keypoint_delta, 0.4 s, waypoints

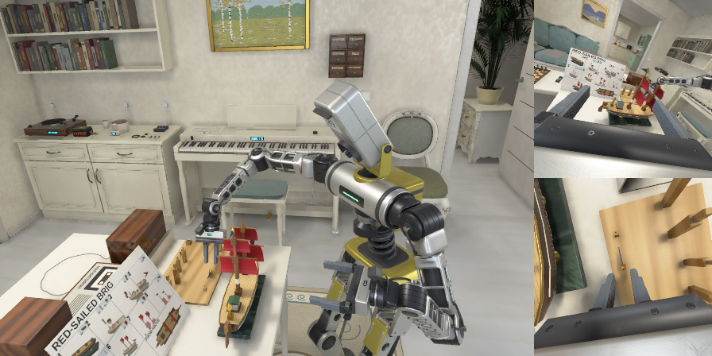R -256 882 1179, -6 94 -34, -99 -1 16, 26. L 110 622 728, -91 7 41, 40 -13 91, 110. Base. Camera 1725, -2 42 91, 100 4 0

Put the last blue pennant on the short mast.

R496540485502500502502501502 L500500500 B500500500
